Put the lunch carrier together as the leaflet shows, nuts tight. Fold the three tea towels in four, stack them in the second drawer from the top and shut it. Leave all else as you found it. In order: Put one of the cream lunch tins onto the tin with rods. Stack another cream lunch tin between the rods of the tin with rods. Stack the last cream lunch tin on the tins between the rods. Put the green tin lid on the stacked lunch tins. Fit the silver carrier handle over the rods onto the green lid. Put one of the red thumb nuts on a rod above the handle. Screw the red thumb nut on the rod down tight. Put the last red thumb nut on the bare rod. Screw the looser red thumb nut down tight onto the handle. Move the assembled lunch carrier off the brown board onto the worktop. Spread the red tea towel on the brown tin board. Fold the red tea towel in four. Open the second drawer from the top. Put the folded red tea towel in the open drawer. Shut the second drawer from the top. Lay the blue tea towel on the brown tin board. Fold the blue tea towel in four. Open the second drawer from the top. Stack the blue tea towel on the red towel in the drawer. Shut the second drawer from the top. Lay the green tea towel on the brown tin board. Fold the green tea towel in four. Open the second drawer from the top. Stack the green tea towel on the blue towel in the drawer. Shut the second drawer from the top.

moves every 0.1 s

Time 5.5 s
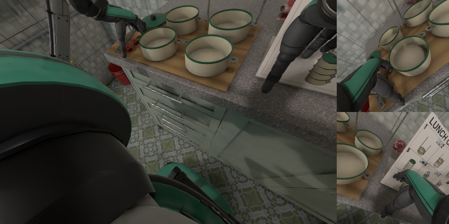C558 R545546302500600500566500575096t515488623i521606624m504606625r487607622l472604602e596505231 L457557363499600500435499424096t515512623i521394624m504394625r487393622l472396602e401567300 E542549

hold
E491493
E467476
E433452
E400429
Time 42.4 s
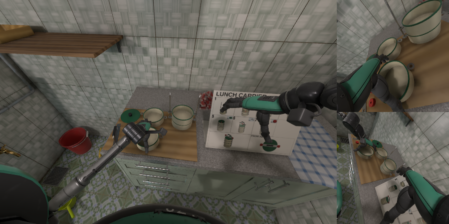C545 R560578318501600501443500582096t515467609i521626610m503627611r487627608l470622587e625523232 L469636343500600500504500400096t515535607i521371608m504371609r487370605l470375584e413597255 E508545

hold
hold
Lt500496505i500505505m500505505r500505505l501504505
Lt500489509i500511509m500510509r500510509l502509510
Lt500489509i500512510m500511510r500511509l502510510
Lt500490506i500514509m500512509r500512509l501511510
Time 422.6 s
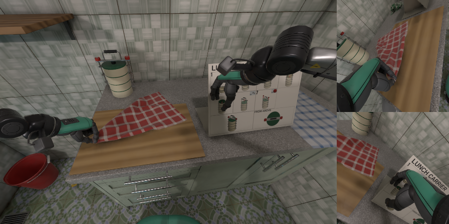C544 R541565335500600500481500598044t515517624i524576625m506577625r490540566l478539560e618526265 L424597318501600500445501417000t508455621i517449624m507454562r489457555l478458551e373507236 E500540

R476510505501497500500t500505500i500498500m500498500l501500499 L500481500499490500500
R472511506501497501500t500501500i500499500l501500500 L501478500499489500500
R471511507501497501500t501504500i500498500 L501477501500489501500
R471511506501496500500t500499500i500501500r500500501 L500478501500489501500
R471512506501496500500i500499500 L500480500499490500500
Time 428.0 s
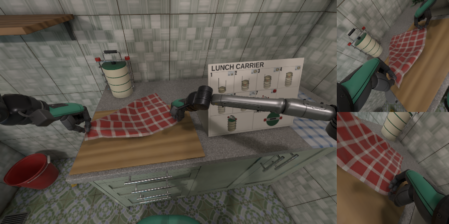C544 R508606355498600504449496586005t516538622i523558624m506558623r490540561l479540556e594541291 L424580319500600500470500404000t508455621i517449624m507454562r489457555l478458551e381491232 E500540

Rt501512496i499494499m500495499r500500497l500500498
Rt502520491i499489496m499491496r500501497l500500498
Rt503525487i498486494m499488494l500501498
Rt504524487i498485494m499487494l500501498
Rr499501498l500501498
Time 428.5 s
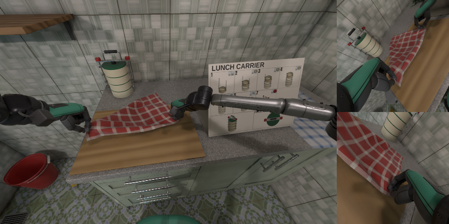C544 R508606355498600504449495586000t517549618i523554623m506555622r490541558l478541553e594541291 L424580319500600500470500404000t508455621i517449624m507454562r489457555l478458551e381491231 E500540

Rt503519489i497486494m499487494
Rt503520489m499486493r499501499
Ri497486494r500501499
Rt503518490i498484494m502489495
Rt504517490i498483493
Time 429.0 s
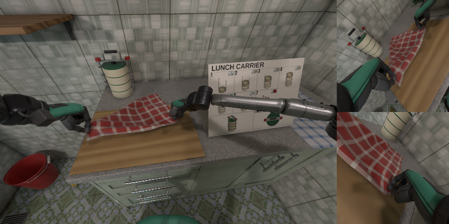C544 R508606355498600504449495586000t516553617i524555624m504547619r490542556l478542551e594541291 L424580319500600500470500404000t508455621i517449624m507454562r489457555l478458551e381491231 E500540

Rt503517490m501493497r500501500
Rt501519489i494483493m499492496
Rt501519489
Rm499495498
Rt502512493
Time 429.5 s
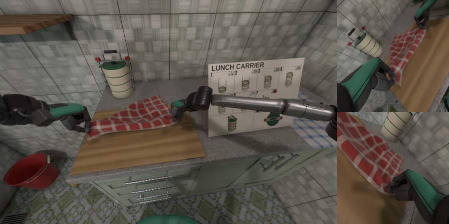C544 R508606355498600504449496586000t517562613i525545622m505540617r490543556l478542551e594541291 L424580319500600500470500404000t508455621i517449624m507454562r489457555l478458551e381491231 E500540

Rt502508496
Rm500497499
Rt501509495i495491496
hold
hold
Rt502509494i495491496m500497498
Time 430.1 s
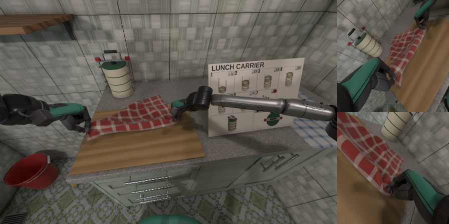C544 R508606355498600504449496586000t516564614i524545622m505539618r490543556l478542551e594541291 L424580319500600500470500404000t508455621i517449624m507454562r489457555l478458551e381491231 E500540

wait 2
Ri495489495
R501499500 L500499500
R501496499500501500500 L500498500
R501490496i495489494m500497499 L499495500500501500500
R502482493499502499500 L499492500500502500500
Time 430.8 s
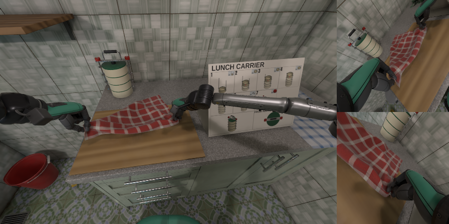C544 R509603354498600504450496586000t516564614i523546623m505539618r490543556l478542551e595540290 L424579319500600500469500405000t508455621i517449624m507454562r489457555l478458551e381491230 E500540

R502475491499503499500 L498489500500502500500
R502470490499504499500i496488494 L497485500500503501500
R503468489499504499500 L497482500500503500500
R503467488499504500500 L497480500500504500500
R503468489498503500500m500497498 L498479499500504500500
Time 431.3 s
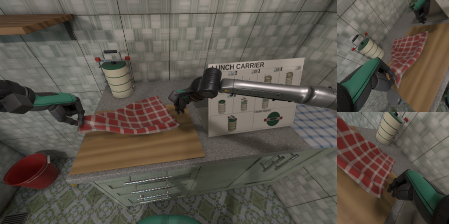C544 R510588349499600503456497590000t515564614i523546623m505538618r490543556l478542551e598534289 L422571319500600500465500406000t508455621i517449624m507454562r489457555l478458551e380494225 E500540

R503468489498503499500t503507496i497489494m499498499r500500499l500500499 L498478499500504500500
R502467488499503499500t501501501i498493496m499502501r500501498l500501498 L497478499500504500500e499504490
R503467488499504499500t500494505i500496497m499506503e502481497 L497478498500504500500
R503467488499504499500t500486509i503500499m499510505r500501498l500501498e502483497 L498478498500503500500
R503467488499503500500t499479511i502506501m500511506r499501499e502484496 L498478497500503500500
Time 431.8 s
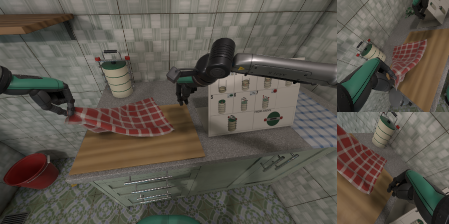C544 R512569342500600501462499593000t515563617i524546622m504543620r490544554l478543549e600525287 L421558318500600500458500409000t508455621i517449624m507454562r489457555l478458551e379496220 E500540

R503468488499503500500t498481509i502505501m500509504r500499502l501499502e503488496 L498479497500504500500
R502468488r500499504l501498504e501487497 L499478497500504500500
R502468487500502500500t497485505i502502501m500506503r500498506l501498505 L499478496500503500500
R502471489500502500500t496485505r500498506l501498505 L498480497500502500500
R502485493r500498505l501499504 L499490498
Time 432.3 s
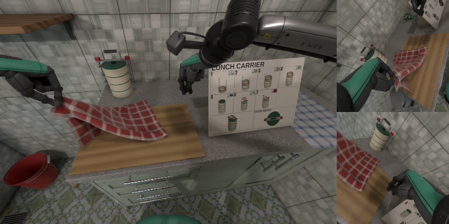C544 R513553336500600501466499594000t516558621i526549623m505545621r490541560l479540554e602518285 L420547316500600500453501412000t508455621i517450624m507454562r489457555l478458551e378499217 E500540

Rr500499504l501499504 L500497499499501500500
R500500501
Ri501502501m499506503r500500502 L500500501
Rt495486505l500500501
hold
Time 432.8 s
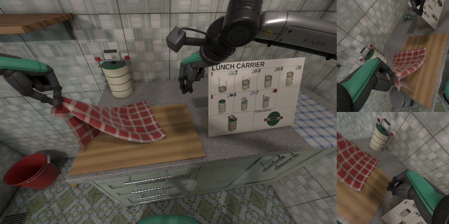C544 R513552335500600500466500594000t516556622i527549623m504546621r490541564l479539558e601518284 L421547316500600500452500412000t508454621i517450624m507454562r489457555l478458551e378499217 E500540

hold
Rt495488503i501501500
hold
hold
hold
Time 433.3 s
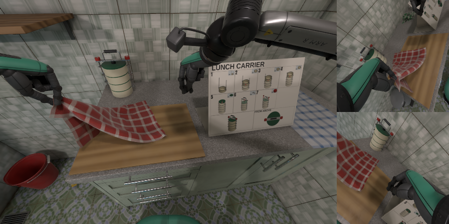C544 R513553336500600500466500594000t516555622i527549623m504545621r490541564l479540558e601518284 L420547316500600500452500412000t508454621i518450624m507454562r489457555l478458551e378499217 E500540

hold
hold
Ri501501501
hold
hold
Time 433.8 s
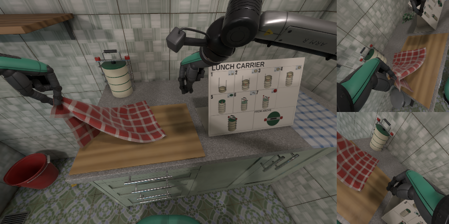C544 R513553336500600500466500594000t516554622i527550624m504545621r490541564l479540558e601518284 L421547316500600500452500412000t508454621i518450624m507454562r489457555l478458551e378499217 E500540

Ri501501500m500506503
hold
Rt494489503r500500501l500500501
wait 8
Rt494491503i502499500m499504502r500500499l500500499
Ri502501501m499503501
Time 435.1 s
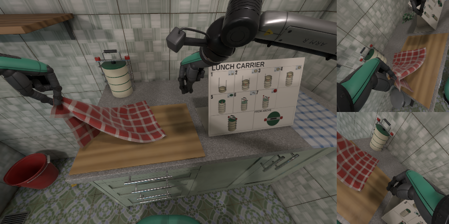C544 R513553336500600500466500594000t516554622i527550623m504545621r490541565l478539559e601518284 L420547316500600500452500412000t508454621i518450624m507454562r489457555l478458551e378499217 E500540

Rt493480505i503519505m499498494
Rt493459505i501537504m499493477r500500501l501500500
Rt490444499i492550499m501497462l501500501
Rt491446496i491535497m500501462
Rt500466494i492521496m499506476
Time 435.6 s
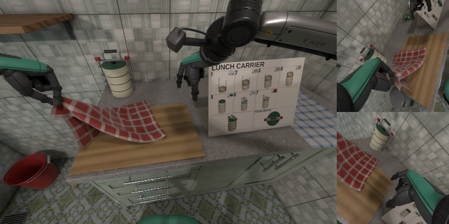C544 R513553336500600500466500594050t507504625i524597626m505540584r490541565l479539559e601518284 L421547316500600500452500412000t508454621i518450624m507454562r489457555l478458551e378499217 E500540

Rt505483497i496506499m500504491
Rt505494499i495503499m500501497
Rt503498500i496503499m501500499
Rt502500500i497502499
hold
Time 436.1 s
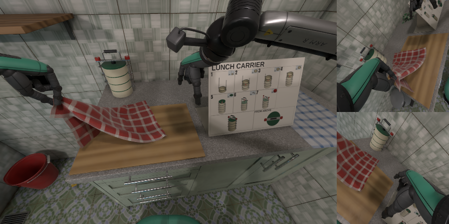C544 R513553336500600500466500594072t512487622i517605624m505544574r490541566l479539559e601518284 L420547316500600500452500412000t508454621i518450624m507454562r489457555l478458551e378499217 E500540

Rt501500500i499500500
Rt501501500
R499502500
R497505499t501503501i499498501 L500501500
R496508499t501502501m501499500 L500502500
R494511499t501505502i499495502 L500503500
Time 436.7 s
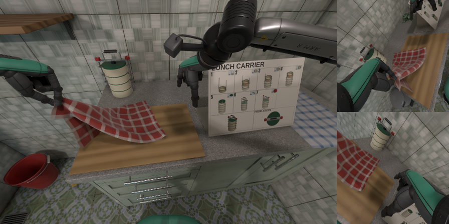C544 R512555335500600500466500594069t515490623i515604624m506544574r490541566l479539559e601519285 L420548316500600500452500412000t508454621i518450624m507454562r489457555l478458551e378499217 E500540

R493513500 L500503500
R492515500501499500500t500506501 L500504499
R491517499i500497500 L500505499
R492517499t500504500 L499506500
R492516499501500501500t500504499i500499499 L499506500
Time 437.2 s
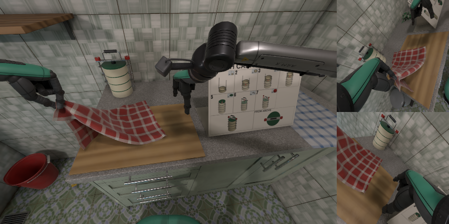C544 R507564335500600501465499594056t515497625i515594627m506543574r490541566l479539559e599521288 L420550316500600499452500412000t508454621i518450624m507454562r489457555l478458551e378499217 E500540

R491516499t500504500i500497499 L500507500
R491517499t500504500i500497498 L500508499
R492517499500499500500t500506500 L499509499
R492517499501499500500t500505500i500511498 L499509500
R492517499t500504500 L500510500
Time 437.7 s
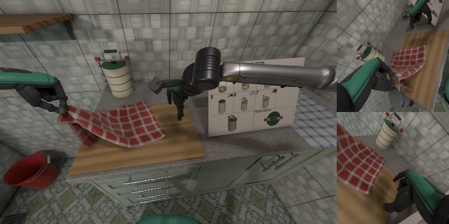C544 R503573335499600502464498593050t515505624i515597625m506543574r490541566l479539559e596525290 L420555316500600500452500412000t508454621i518450624m507454562r489457555l478458551e377500217 E500540

R491516499t500505500 L500510500
R491516499i500502500 L499509500501499500500
R492517499501499500500t500504500 L499508499
R492517499t500504500 L499506499
R492516499t500504500 L500506500
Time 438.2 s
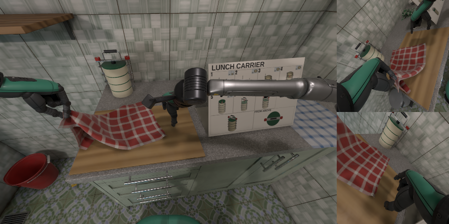C544 R498582334500600503463497593047t515510624i515602625m506543574r490541566l479539559e592529293 L419560316500600500453500412000t508454621i518450624m507454562r489457555l478458551e377500217 E500540

R492516500500500501500t500509500 L500506500
R491516500t500502500i500495501 L500505500
R492515499501500500500t500511499i500484503m500500498r500500498l500500499 L500503500
R494512499t500501500i500496500m500501500r500499501l500500501 L500502499
R496509499t500505500i500495499 L500502499
